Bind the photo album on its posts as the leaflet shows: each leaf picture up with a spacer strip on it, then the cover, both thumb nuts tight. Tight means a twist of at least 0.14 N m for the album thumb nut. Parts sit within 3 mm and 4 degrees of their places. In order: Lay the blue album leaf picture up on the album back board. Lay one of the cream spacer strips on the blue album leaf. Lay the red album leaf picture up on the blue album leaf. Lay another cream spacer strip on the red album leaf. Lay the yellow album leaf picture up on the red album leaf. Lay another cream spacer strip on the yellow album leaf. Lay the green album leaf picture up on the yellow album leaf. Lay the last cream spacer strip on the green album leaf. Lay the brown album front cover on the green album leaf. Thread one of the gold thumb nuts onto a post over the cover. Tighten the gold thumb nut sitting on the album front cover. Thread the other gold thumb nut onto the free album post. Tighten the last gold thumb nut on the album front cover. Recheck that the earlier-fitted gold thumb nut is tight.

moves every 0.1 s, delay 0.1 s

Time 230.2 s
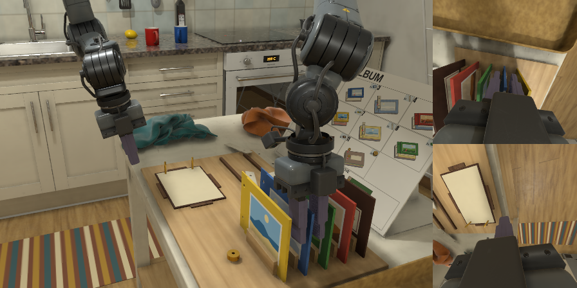C523 R453599451519598507409521464000e409543531 L535598379505599487407500462024e553500452

hold
L500500500
L500500500500500500476
hold
hold
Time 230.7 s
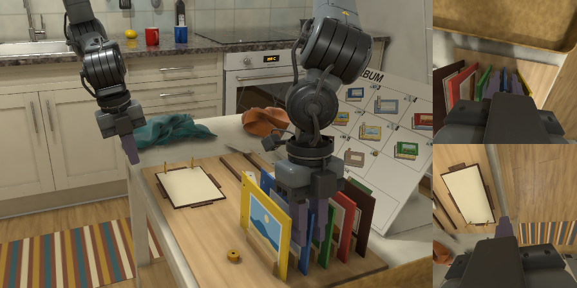C523 R453599451519598507409521464000e409543531 L535599379505599487407500462024e552500452

hold
hold
hold
hold
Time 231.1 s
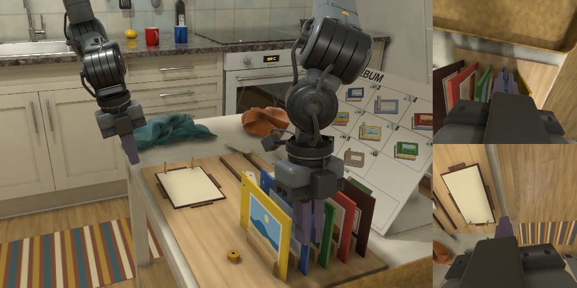C523 R453599451519598507409521464000e409543531 L535599379505599487407500462009e552500452

hold
L500491500
L499481502
L496475510
L491474523
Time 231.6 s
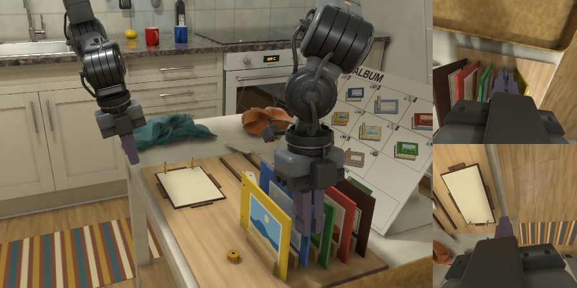C523 R453599451519598507409521464000e409543531 L534592381506599487407500462009e558498454

L484482539
L480490552e528503522
L478493557
L478493556501500501500
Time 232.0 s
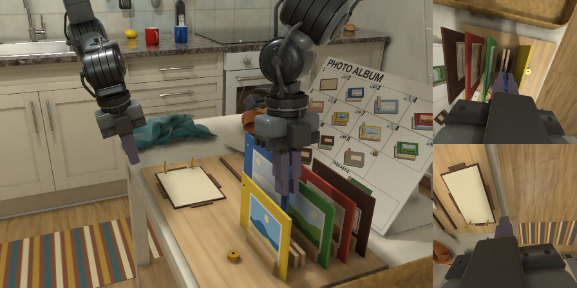C523 R453599451519598507409521464000e409543531 L527586399506599486407500462009e567499461

L477495551499500503500
L478497545498501506500
L479500537496502510500
L480501529494502513500
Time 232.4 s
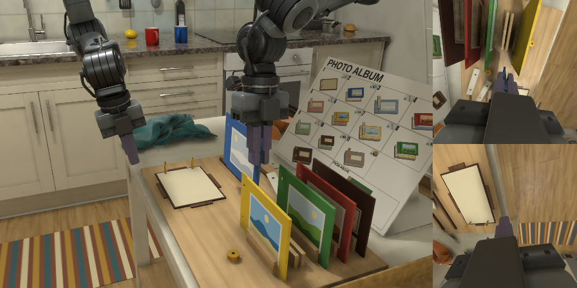C523 R452599451519598507409521464000e409542531 L516584421497598482407490464009e578502474

L481503520491503517500
L482504513489503521500
L484504508488503523500e525492542
L484504505487504523500
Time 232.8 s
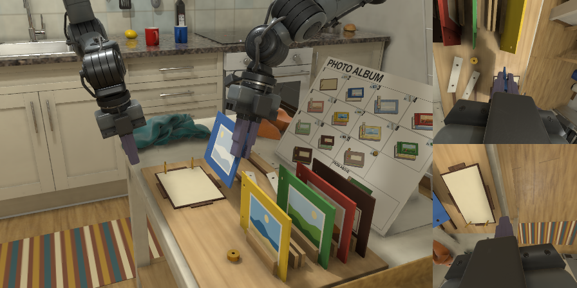C523 R453599451519598508409521464000e409542531 L508585428469590469413460471009e589501492

L484503504486504524500
L485503504485504524500
L486502504485504524500
L486502505486503524500
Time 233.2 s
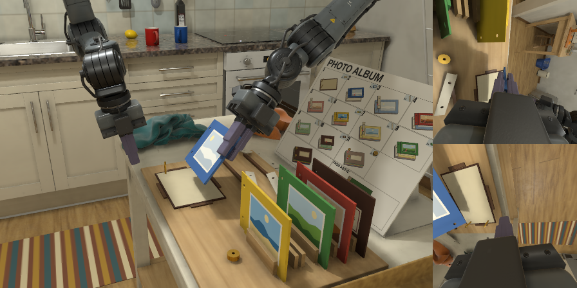C523 R453599451519598507409521464000e409542531 L501586430438565456432427488009e593502504

L487502506486503523500
L487502507486504523500
L487502507486504523500
L488502507487503523500
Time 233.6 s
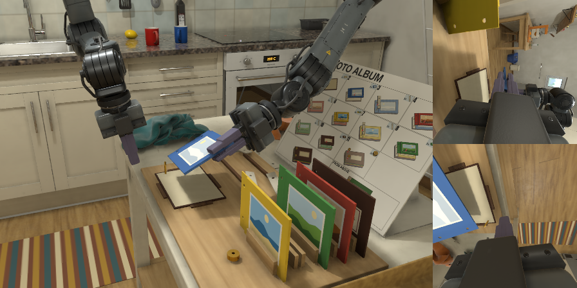C523 R453599451519598507409521464000e409542531 L495587433419529450462408508009e587511509

L490505507489502520500
L492508506491502515500
L495512503495502509500
L498515501498501504500
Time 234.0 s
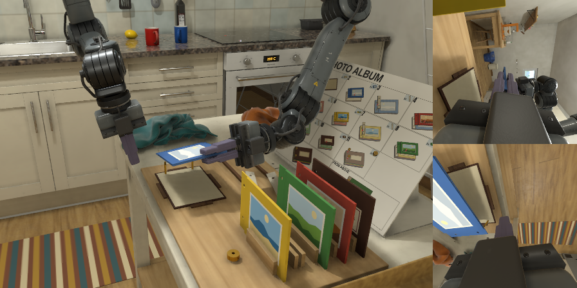C523 R452599451519598507409521464000e409542531 L491590436413503450485404522009e577522511

L500513500
L500508500
L500504500
L500502500
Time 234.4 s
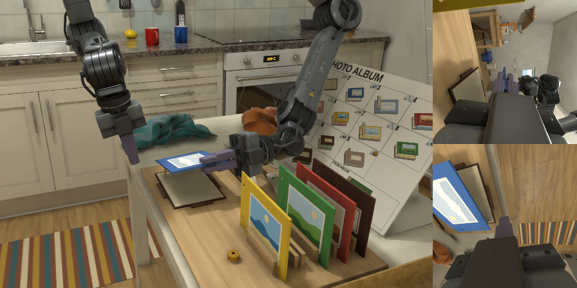C523 R453599451519598507409521464000e409542531 L491594436413502450485404522009e574525510

hold
hold
hold
L499502500
L498504500
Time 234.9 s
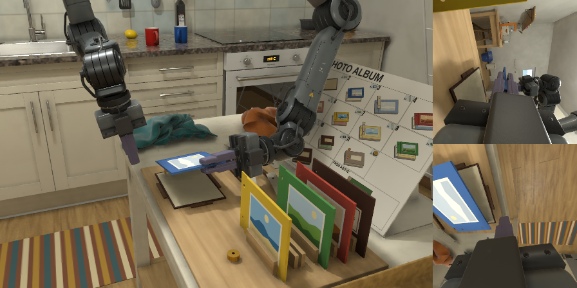C523 R453599451519598507409521464000e409542531 L491595436413502450485404522009e574525510

L498505500
L500506500
L501505500
L500503500
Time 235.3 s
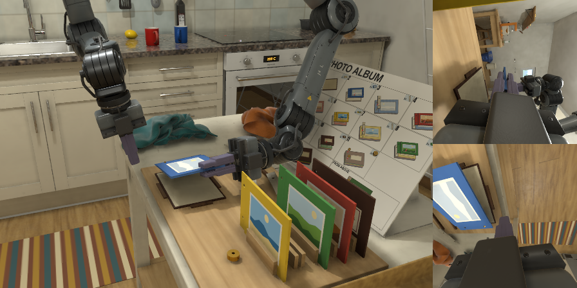C523 R453599451519598507409521464000e409542531 L491597436413502450485404522009e572527510

hold
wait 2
L500500500500500500540
L500501500500500500540
L500500500500500500540
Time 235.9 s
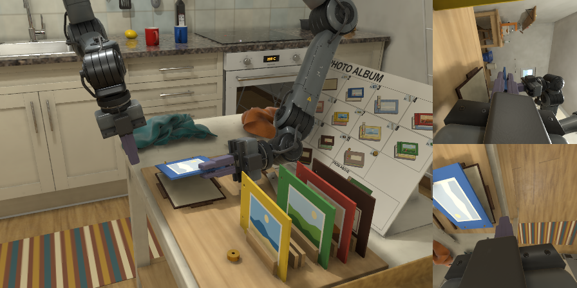C523 R453599451519598507409521464000e409542531 L491598436413502450485404522009e572527510

L500500500500500500540
L500500500500500500540
L500500500500500500530
hold
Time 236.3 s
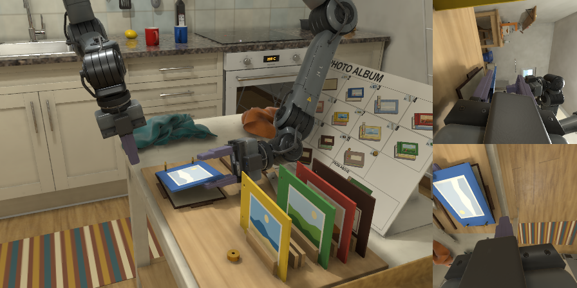C523 R453599451519598507409521464000e409542531 L491598436413502450485404522066e572527510

hold
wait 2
L501500497
L503500493
L505499487
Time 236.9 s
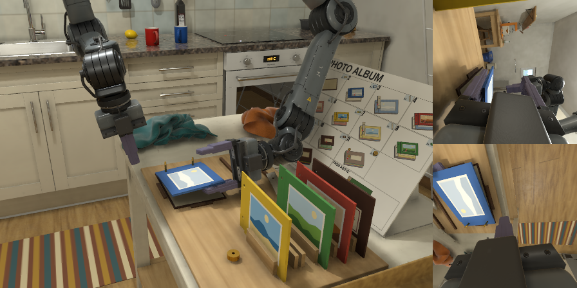C523 R453599451519598507409521464000e409542531 L491598435413502450485404522075e571527509

L507498482
L508495480e501497488
L508490482501500499500e507492489
L510486490503501494500
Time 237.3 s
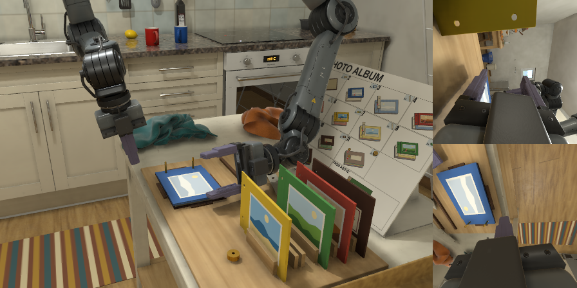C523 R452599451519598507409521464000e409542531 L494596427413502451485404522074e572525505

L511485501505502488462
L514490511507503481500
L515496518509504477500
L515500520510504475500
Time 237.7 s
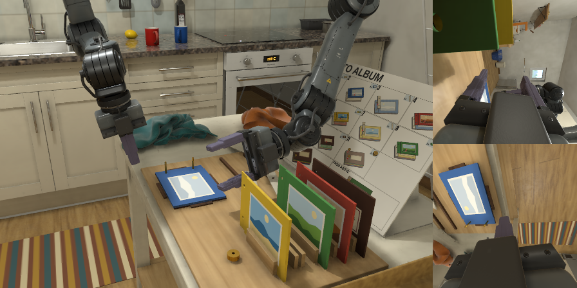C523 R453599451519598507409521464000e409542531 L499591428414521453469406516074e583515504

L515504520510504475500
L517507520510504475500
L518510521511504475500
L518513520511504475500
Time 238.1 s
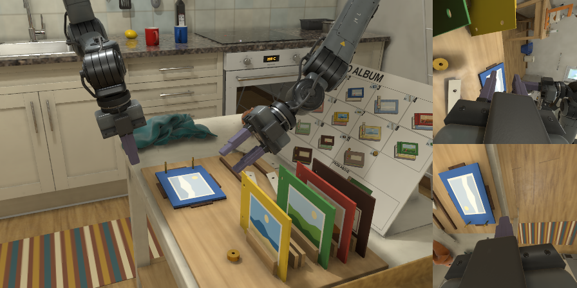C523 R453599451519598507409521464000e409542531 L507593438430562466433426504036e595498504

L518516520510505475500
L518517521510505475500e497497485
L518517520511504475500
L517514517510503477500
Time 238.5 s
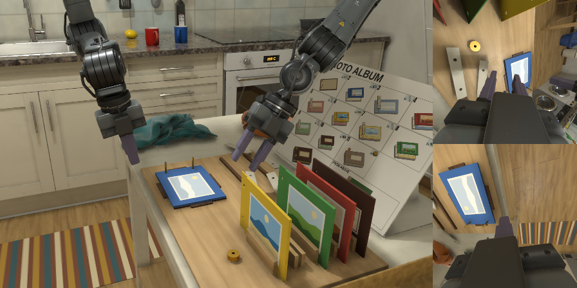C523 R453599451519598507409521464000e409542531 L514599446453586480412452500036e595496500

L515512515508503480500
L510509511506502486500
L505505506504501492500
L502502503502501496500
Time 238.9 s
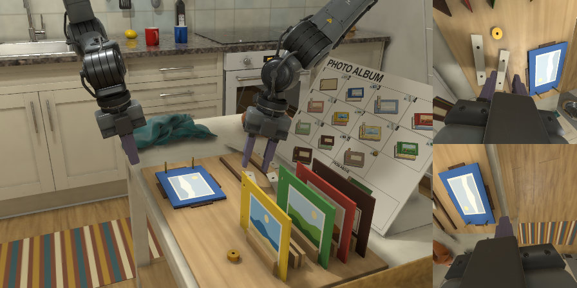C523 R453599451519598507409521464000e409542531 L521604453481598493402481500036e590499493

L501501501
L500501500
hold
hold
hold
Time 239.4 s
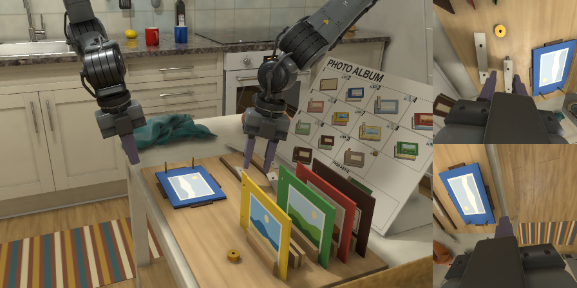C523 R453599451519598507409521464000e409542531 L521605454483598494402483501036e590500492

L505490499503497494500
L512483497506495486500
L517492494508493481500
L520505495509492478500e469514462
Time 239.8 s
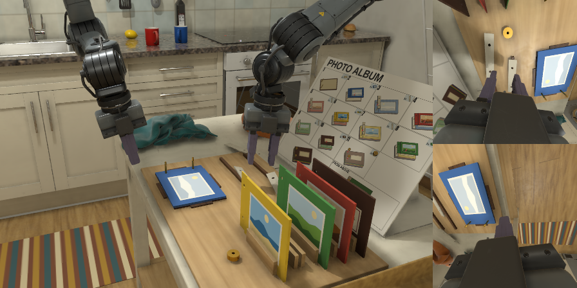C523 R453599451519598507409521464000e409542531 L526601452500600501400500493036e586501485

L516510497508494481500e469511464
L511509497505496486500e475505471
L507505499503498492500e486501483
hold
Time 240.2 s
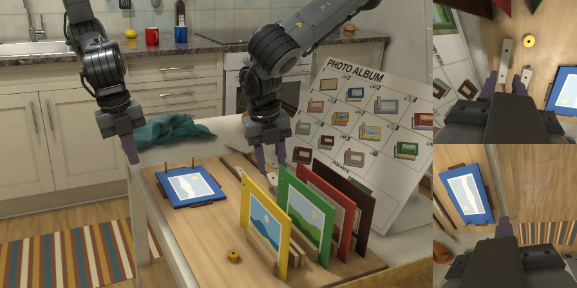C523 R452599451519598507409520464000e409542531 L531604451520598509403521488036e577504475

hold
hold
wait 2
L499501500
hold
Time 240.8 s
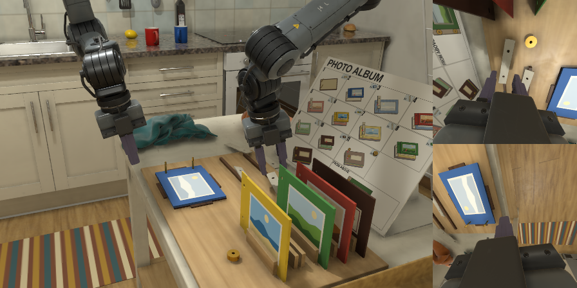C523 R453599451519598507409521464000e409542531 L531604452521597510403522488036e575504473

hold
hold
L501504502
L501508504500500499500e499499498
L502513507e498498496
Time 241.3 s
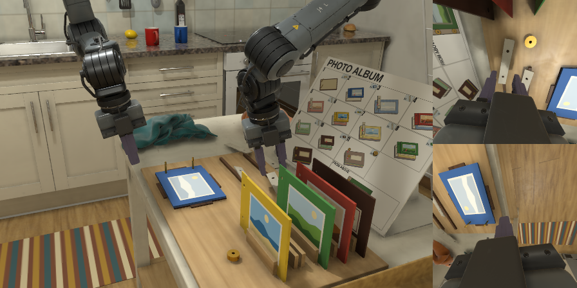C523 R453599451519598507409521464000e409542531 L531606452521597510403522488036e575504473

L503515507500500499500e498501499
L504514506
L503512503
L502509501
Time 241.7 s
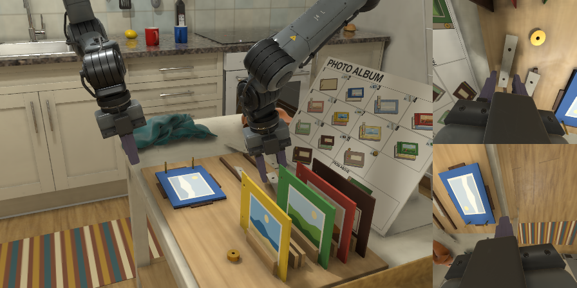C523 R453599451519598507409521464000e409542531 L533612455522597510404524488036e574506473

L502506501
hold
L500501500
hold
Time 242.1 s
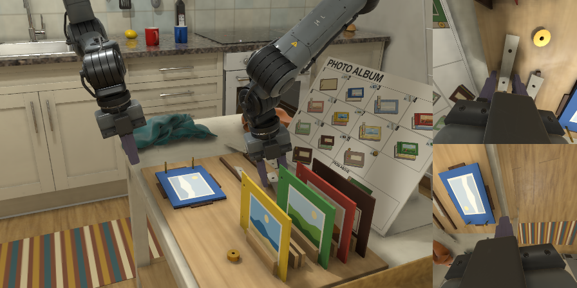C523 R453599451519598507409521464000e409542531 L533614455522597510403523488036e574506473

L500501500500500500464
hold
hold
hold
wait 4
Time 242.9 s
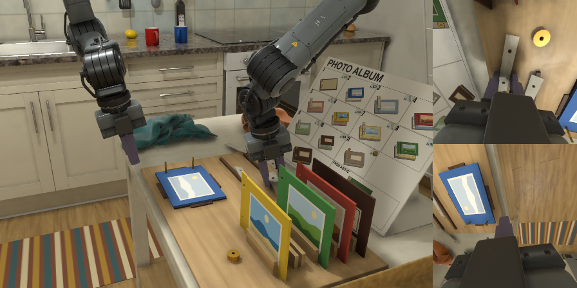C523 R453599451519598507409521464000e409542531 L533614455522597510404523488021e574506473

hold
hold
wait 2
L495489501500503500500
L489478503500507501500
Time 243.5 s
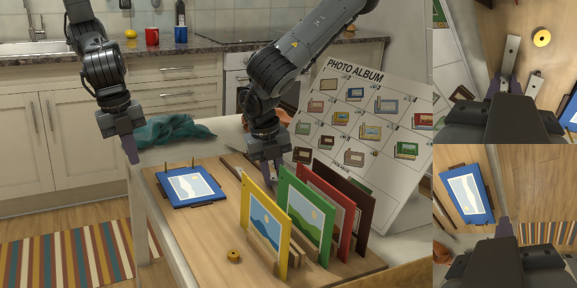C523 R453599451519598507409521464000e409542531 L532612455522597510403523490021e574506473

L482477505500514503500
L475481508501520504500e495492488
L469489510502523504500e489493482
L467496510502524504500e485500485
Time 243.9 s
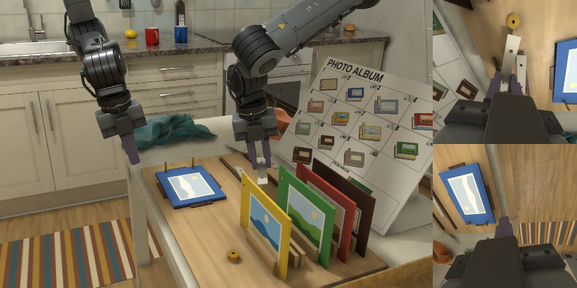C523 R453599451519598507409521464000e409542531 L522604458519598505403518517021e573502468

L466499511501524505500e485504489
L467499511501524505500e485506491
L467498510502524505500
L467498510502524505500
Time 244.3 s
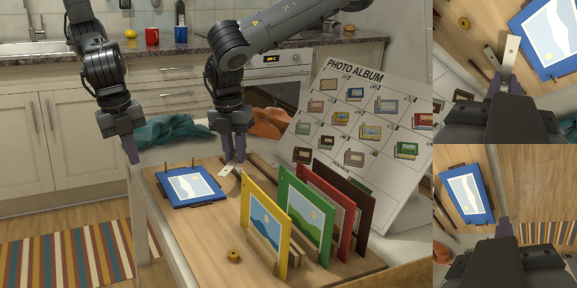C523 R453599451519598507409521464000e409543531 L507603463513599501415511552021e566505464

L466499511501524505500
L466499512501524505500
L467499511501524505500
L468499510501524505500
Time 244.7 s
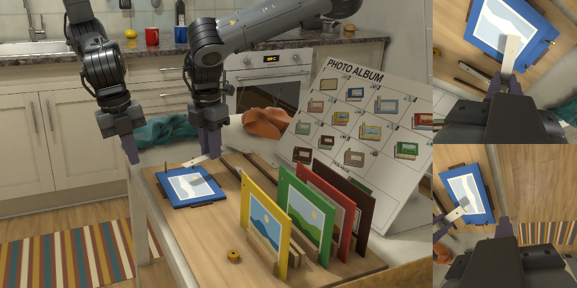C523 R453599451519598507409521464000e409543531 L494603467506600499436505577021e560507462

L470500510501521505500e480502492
L475502509501518504500
L485505505501511502500
L496507502
